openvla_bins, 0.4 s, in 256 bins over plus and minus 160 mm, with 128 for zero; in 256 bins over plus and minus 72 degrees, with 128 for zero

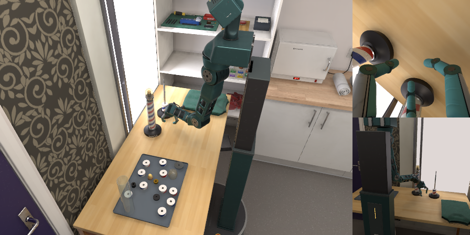R -49 13 1870, -12 55 83, -13 82 -56, 64, tips 0 -40 153, 35 20 153, -35 20 152. Base. Camera 1271, -1 -77 -64

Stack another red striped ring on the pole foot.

119 179 72 126 118 109 109 128 128 128 128 128 128 128 128 128 128 128 128
